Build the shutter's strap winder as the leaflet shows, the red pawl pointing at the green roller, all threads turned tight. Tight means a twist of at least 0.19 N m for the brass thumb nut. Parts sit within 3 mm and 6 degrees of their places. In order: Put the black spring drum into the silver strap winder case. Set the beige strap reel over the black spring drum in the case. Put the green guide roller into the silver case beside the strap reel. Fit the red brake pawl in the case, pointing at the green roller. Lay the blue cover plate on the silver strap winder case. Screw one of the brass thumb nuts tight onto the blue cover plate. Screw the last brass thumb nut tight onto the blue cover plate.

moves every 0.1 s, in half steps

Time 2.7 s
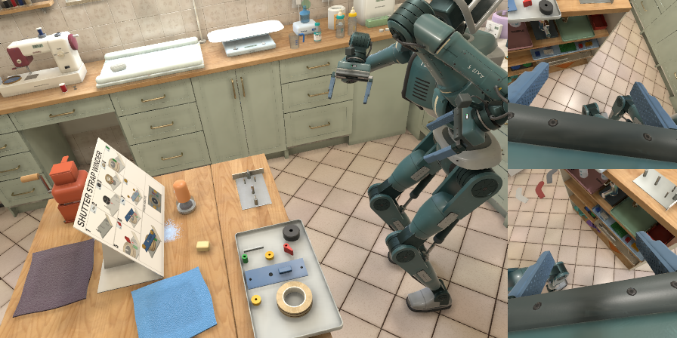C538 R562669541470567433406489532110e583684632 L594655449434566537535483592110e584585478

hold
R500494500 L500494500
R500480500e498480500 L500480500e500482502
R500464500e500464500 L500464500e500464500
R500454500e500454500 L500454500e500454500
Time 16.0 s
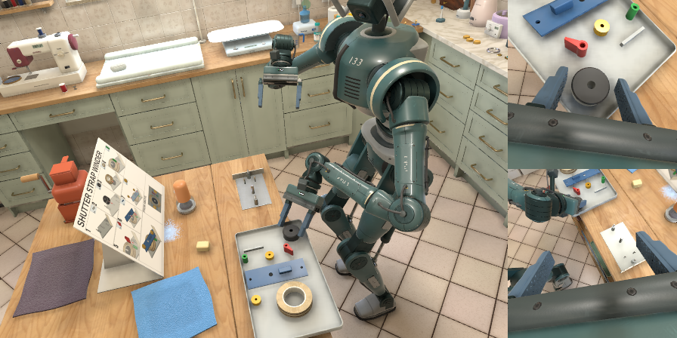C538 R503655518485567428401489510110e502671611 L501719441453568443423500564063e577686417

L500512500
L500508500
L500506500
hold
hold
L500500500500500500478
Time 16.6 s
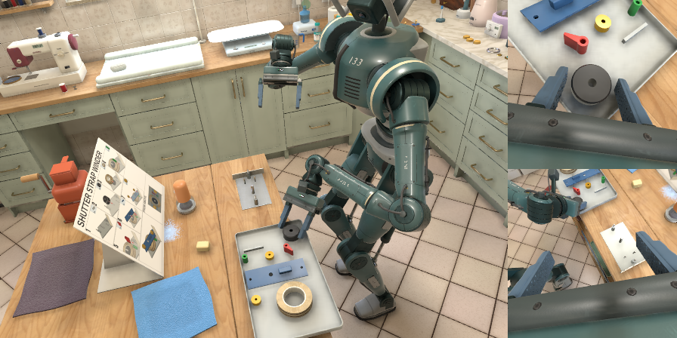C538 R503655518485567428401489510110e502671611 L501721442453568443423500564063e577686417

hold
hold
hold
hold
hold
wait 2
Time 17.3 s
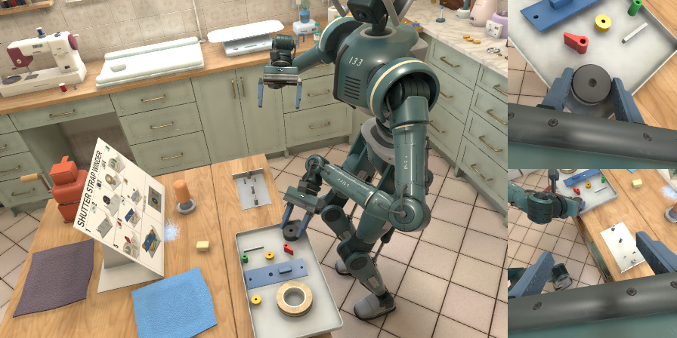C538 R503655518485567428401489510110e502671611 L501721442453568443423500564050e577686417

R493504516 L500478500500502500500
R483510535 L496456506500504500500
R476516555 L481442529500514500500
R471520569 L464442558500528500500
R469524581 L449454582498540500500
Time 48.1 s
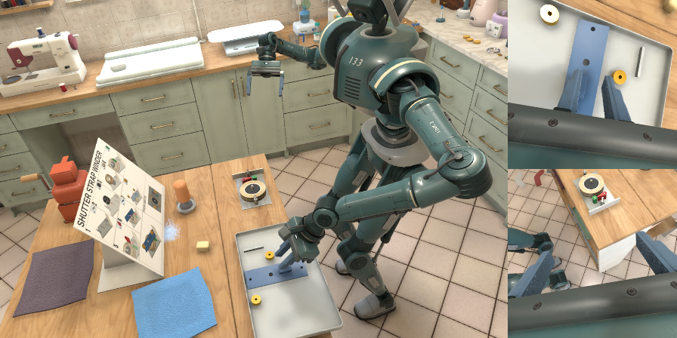C538 R490670572485567427401490510110e550673650 L493714409442581504482482597027e591636395

L502510490
L500502498
hold
hold
hold
L500514502
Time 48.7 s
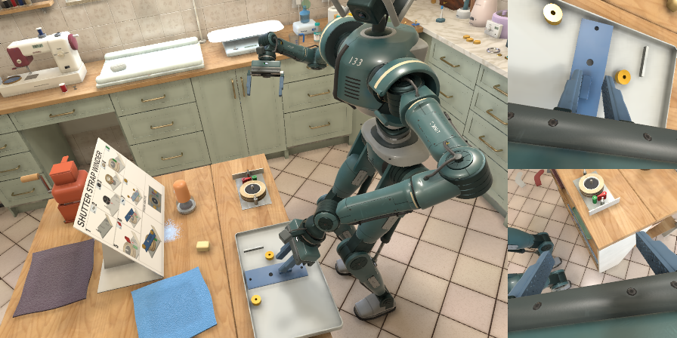C538 R490670572485567428401490510110e550673650 L493714408442582504482482597027e591636395

L500526502500500498500
L500532500
L500530500
L500520500
L500510498
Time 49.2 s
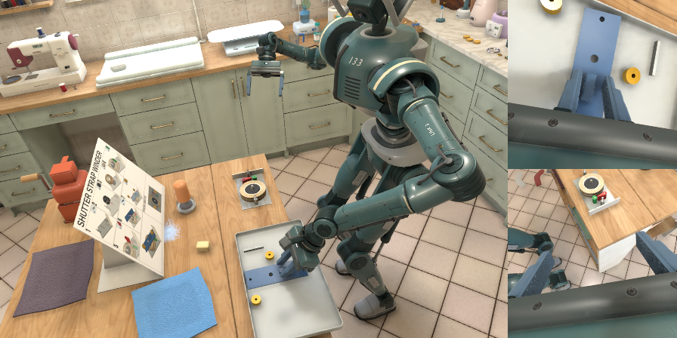C538 R490670572485567428401490510110e550673650 L493721409443582504482483597027e588638395

L500504500
hold
hold
L500498500500500500479
hold
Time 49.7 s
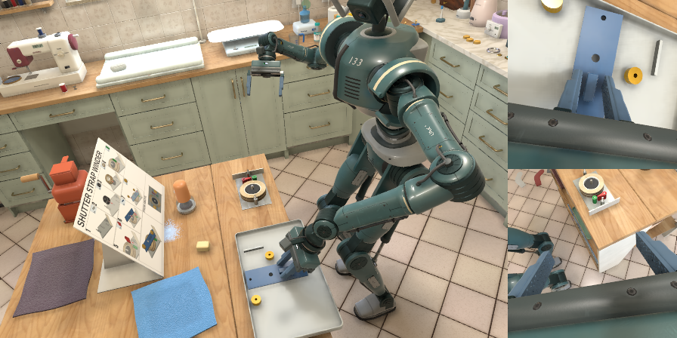C538 R490670572485567428401490510110e550673650 L493722409443582504482483597024e587638395

hold
hold
hold
hold
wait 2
L498478502
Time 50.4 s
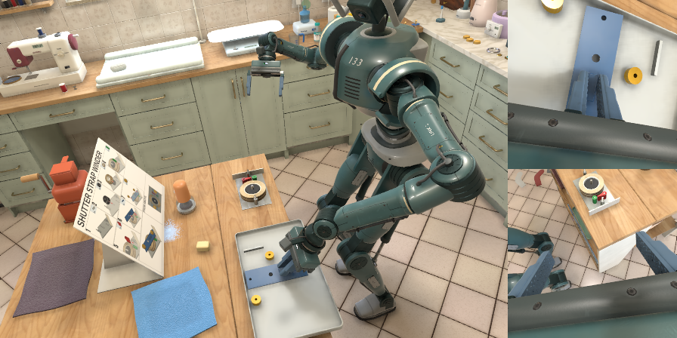C538 R490670572485567428401490510110e550673650 L493721408443582504482483597013e587638395

L496456510500496500500
L491450534498484500500
L482454561496470498500e474496497
L473462583496460498500e434502501
L468468597496450498500e398510506
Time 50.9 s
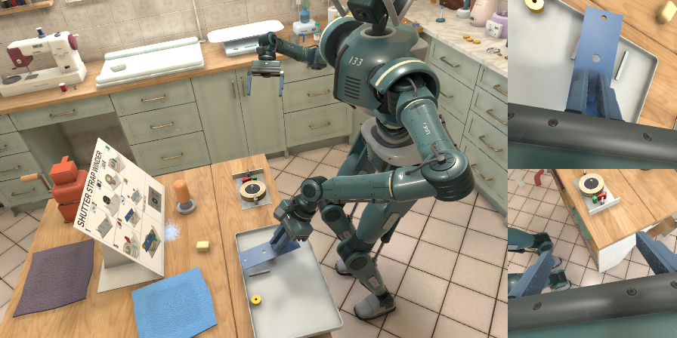C538 R490670572485567428401490510110e550673650 L489710423445583488459486590013e583637395

L468478607496446498500e365516520
L469484611496444498500
L470490609496446496500
L472494609496446494500
L475494611496444494500
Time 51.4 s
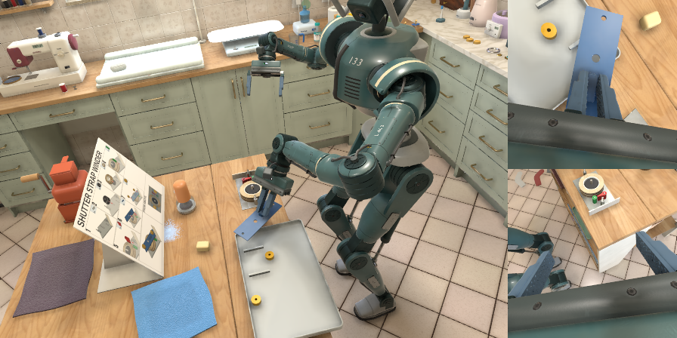C538 R490670572485567428401490510110e550673650 L481706452462583460420492559013e543643409

L477498613496446494500e373528615
L475500615498446494500e385512631
L475502617498446496500e402496638
L475504617500448496500e418478643
L477508617500448494500e434466651
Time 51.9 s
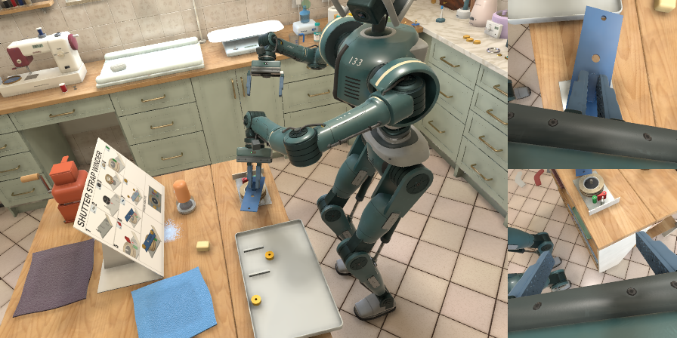C538 R490670572485567428401490510110e550673650 L475707483491583445401498513013e514645444

L476510605500452496500e460484638
L478514597502458496500
L487520571502470498500
L492522544500480498500
L495516520500490500500
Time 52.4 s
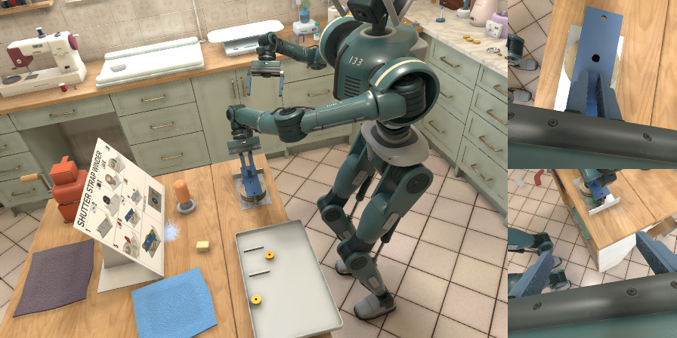C538 R490670572485567428401490510110e550673650 L471711503511583445402501482013e509646474

hold
hold
L500500500
hold
L500502500
L500506500500500498500
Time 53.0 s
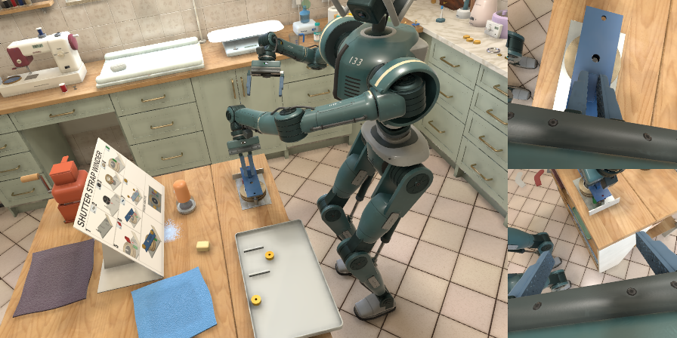C538 R490670572485567427401490510110e550673650 L471712503511583446402501482013e510647476

L500510500
L500514500
L500516500
L500518500
L500516500
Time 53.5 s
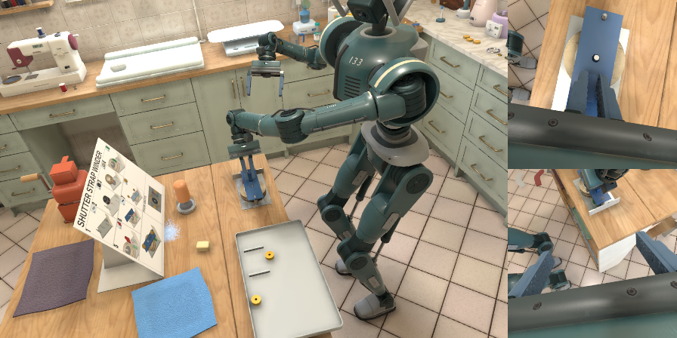C538 R490670572485567427401490510110e550673650 L471716503511583446402502482013e510649477

L500512500
L500506500
hold
hold
L500502500500500500510
L500502500500500500509
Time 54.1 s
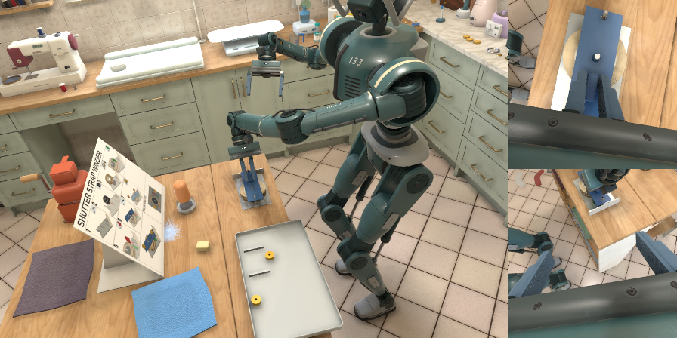C538 R490670572485567428401490510110e550673650 L471718503511583446402502482021e510650478

hold
hold
R504496494496496500460 L500492500
R511484482484488497460 L500472498
R521468467470478493460 L503456484504498502500
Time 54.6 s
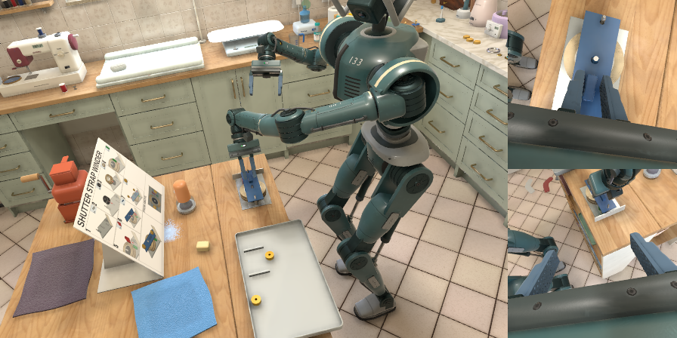C538 R492668569491561421400492505091e549674649 L471714503511583446402502482022e510649477

R528450455456470492460 L510460452510496502500
R532430447441466488460 L515472419516494503516
R532410445431466487460 L518482399520494505500
R528396451425470483460 L522490393522494505500
R520388459423478477462 L521494389522494505500
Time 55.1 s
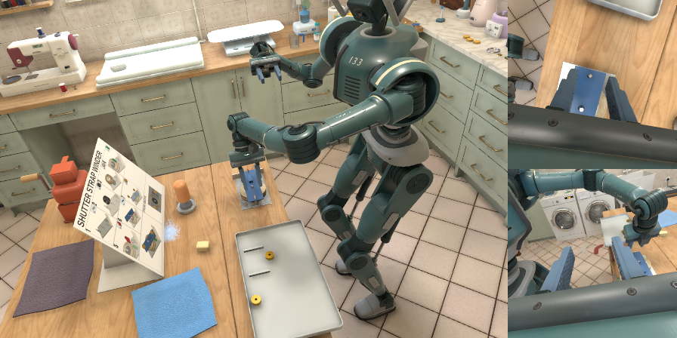C538 R499645556522506403402498478046e543687636 L476708479510592462403501477038e514643446

R507390466423486471500 L522498391522494505500
R491394468425496465500 L521500389522492505500
R475414469430508455500 L521504389522492505500
R456444464440518444500 L521508389522494505500
R444488454457528436500 L521510389522494507500
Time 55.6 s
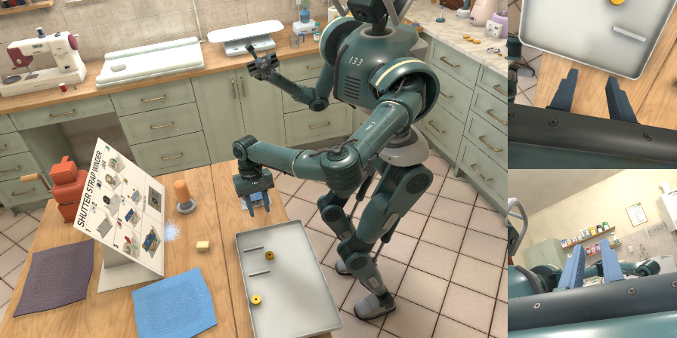C538 R493623547505440420405521478022e544702612 L481709449506598482404501472038e533642416

R438544441483534431500 L521514389520494507500
R441592432505536432500 L522516393520494507500
R455624432524532441500e539478576 L518522407518494507500
R474624441532526457500e498454608 L511524429512494506500
R488596462529518473500e470444601 L506520462506498502500
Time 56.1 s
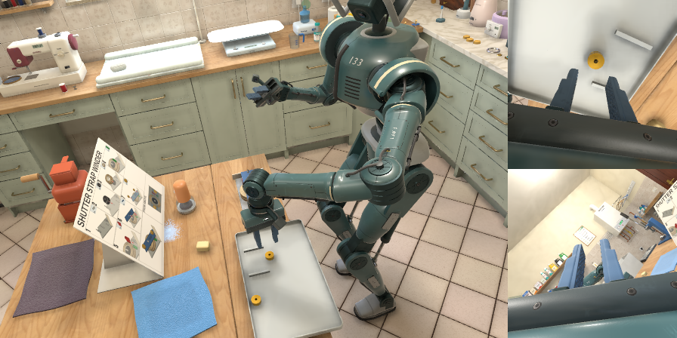C538 R481648530454460421427567508022e556701620 L485714425501600498406500467038e553643403

R499566476523510485500e440428599 L503514484
R501552482520506491500e410400598 L502512494502500500500
R497552486518506491500e411402574 L500512494
R491560486519508487500e435432537 L500510494502498502500
R497580478529512487500e448458510 L502506496
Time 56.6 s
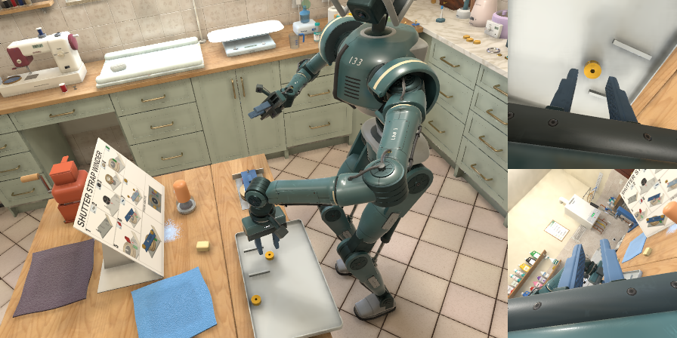C538 R480663525445480419436572526022e538681640 L485717423500600500406500466038e555644402

R503614470545516484500e442470492
R509640470557520484500e435482477 L500502500
R513654477570524487500e440502454
R515644487578528493500
R518618501580534499500
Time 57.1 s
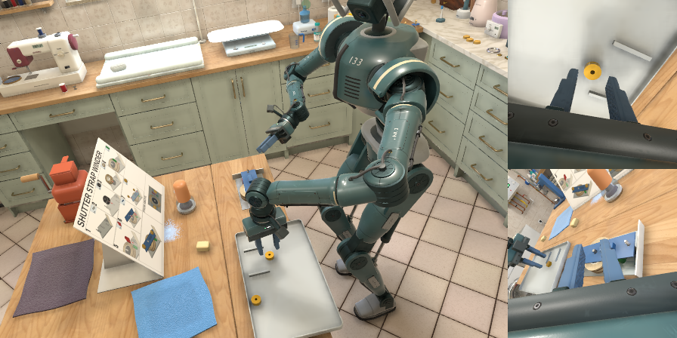C538 R482700519428531438455547576022e523680631 L485717423500600500406500466038e555644402

R519582513574536503500
R515552521564538507500
R511538526550536510500
R509532522532528511500
R507524516520518507500
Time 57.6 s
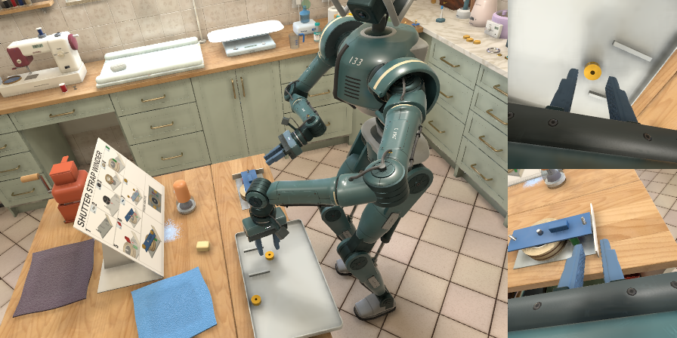C538 R486713524413546480479503598022e521692610 L485717423500600500406500466038e555644402

R502512506
hold
R500500500498502500500
hold
R500500500500500500500
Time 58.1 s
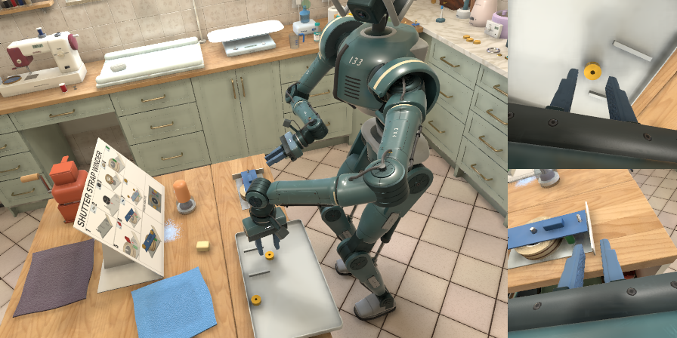C538 R486714524412545483482501598022e522693608 L485717423500600500406500466038e555644402

R494510498 L500506500
R486526495 L500520498
R478534491 L500532498
R472528491498498500500 L500534500
R472516495 L500528502
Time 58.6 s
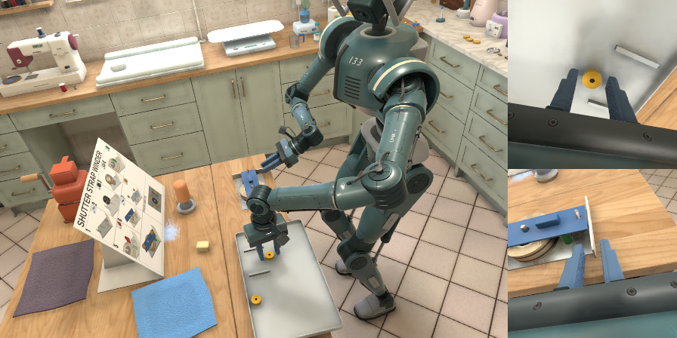C538 R480720523413545482481502598022e522693607 L486723423500600500406500466038e554646403

R480510499 L500516500
R490504498 L500506498
hold
hold
R502500500500500500478 L500500500498502500477
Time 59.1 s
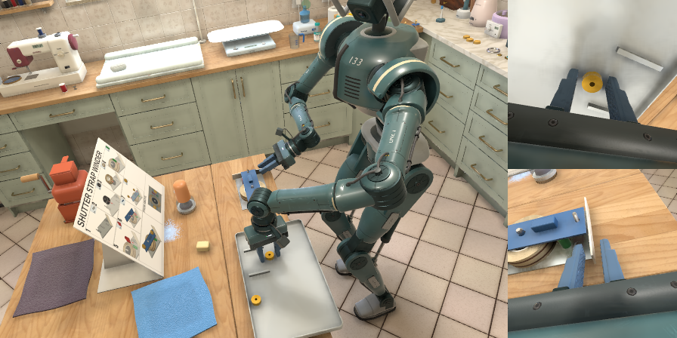C538 R478721522413545482481502598022e521693607 L485725423500600500406500466038e554647403

hold
L500500500500500500500
hold
hold
hold
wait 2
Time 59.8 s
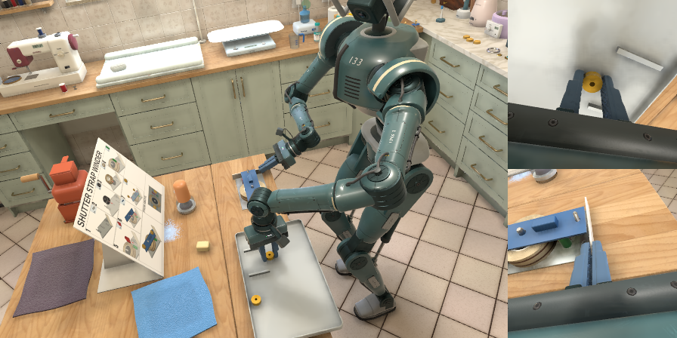C538 R479721522413545482481502598003e521693607 L485725423500600500406500467024e554647403

L500476502e502484496
L498454508
L493440532500502500500
L489442563
L480450591500504500500
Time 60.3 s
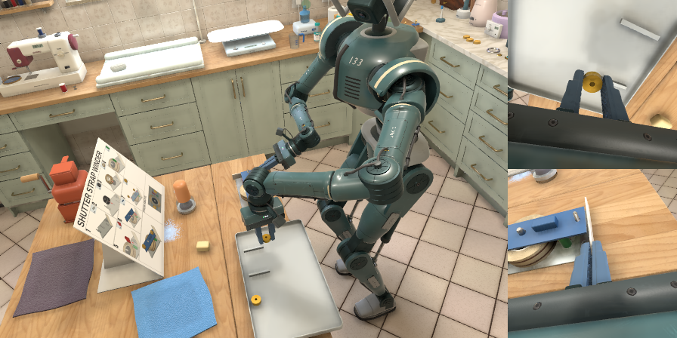C538 R479721522413545482481502598003e521693607 L484712432500600500405500468024e552643403

L478464607500506500500
L479478617500508500500
L479488617502506500500e434500543
Re494496498 L477496617502506500500
L477504615500506500500
